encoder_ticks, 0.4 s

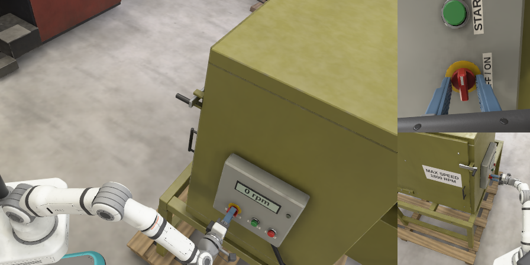R joints 27 55 77 102 77 138, 794 -139 1139, 71 71 1, -1 2 -100, 34. Torso joints 588. Camera 413 -728 2291, 22 64 -73, 97 -21 11
2358,2670,2929,3213,2926,3616,34,588

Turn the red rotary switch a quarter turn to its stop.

2399,2653,2963,3187,2958,3607,53,588
